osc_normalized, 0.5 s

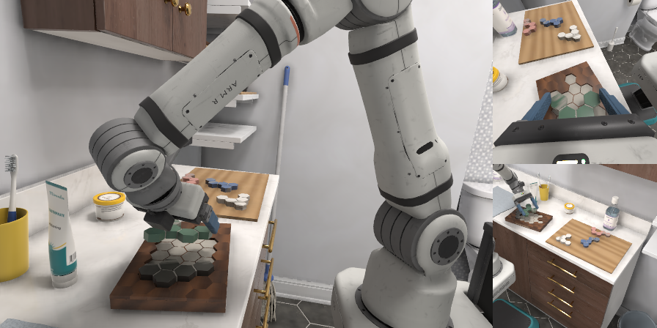R 466 32 975, -10 -72 -69, -99 16 -3, 93. Camera 306 523 1213, 12 -96 -24, -99 -14 6

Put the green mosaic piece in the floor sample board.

[-0.048, 0.120, -0.077, -0.155, 0.082, -0.296, -0.51]
